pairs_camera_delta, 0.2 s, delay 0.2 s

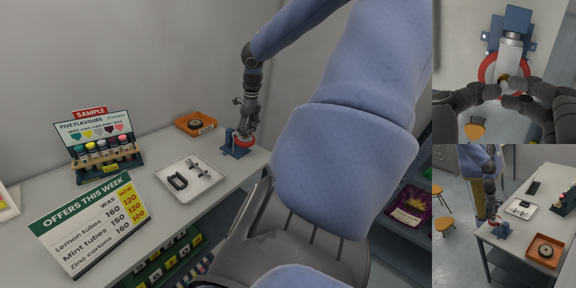R 147 -51 872, 0 82 57, 63 -44 64, 3, tips 0 -15 159, 15 14 161, -15 6 158. Base. Head -62 34. Camera 580, 0 -83 -56

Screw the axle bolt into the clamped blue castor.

position x=-3 y=+2 z=-2 rotation rx=+0.0 ry=+26.2 rz=+17.7 grip=-3 thumb thumb_x=+0 thumb_y=+7 thumb_z=-4 index index_x=+0 index_y=-8 index_z=-3 middle middle_x=+0 middle_y=+0 middle_z=+0 | head pan=+0.1 tilt=+0.0
